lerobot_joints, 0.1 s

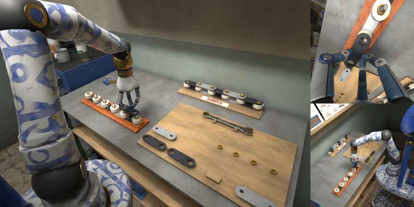R joints -55 18 -37 110 13 56 11, 437 163 94, 1 1 -100, 100 1 1, 15, tips 0 -34 146, 4 4 148, -5 4 147. Torso joints 474. Base. Camera 29 -342 542, 61 54 -58, 63 -78 -7
{"j1.pos": -54.8, "j2.pos": 17.8, "j3.pos": -37.0, "j4.pos": 110.0, "j5.pos": 13.0, "j6.pos": 55.7, "j7.pos": 11.4, "grip.pos": 10, "thumb_x.pos": 0.0, "thumb_y.pos": -34.0, "thumb_z.pos": 146.4, "index_x.pos": 4.4, "index_y.pos": 3.7, "index_z.pos": 147.8, "middle_x.pos": -5.0, "middle_y.pos": 3.8, "middle_z.pos": 147.4, "t1.pos": 473.6, "forward.pos": 0.0, "left.pos": 0.0, "turn_left.pos": 0.0}

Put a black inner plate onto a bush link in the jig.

{"j1.pos": -53.9, "j2.pos": 19.3, "j3.pos": -36.4, "j4.pos": 109.9, "j5.pos": 14.0, "j6.pos": 54.6, "j7.pos": 10.5, "grip.pos": 23, "thumb_x.pos": 0.0, "thumb_y.pos": -3.6, "thumb_z.pos": 132.8, "index_x.pos": -30.7, "index_y.pos": -17.7, "index_z.pos": 113.0, "middle_x.pos": 29.2, "middle_y.pos": -16.5, "middle_z.pos": 113.7, "t1.pos": 473.6, "forward.pos": 0.0, "left.pos": 0.1, "turn_left.pos": 0.0}
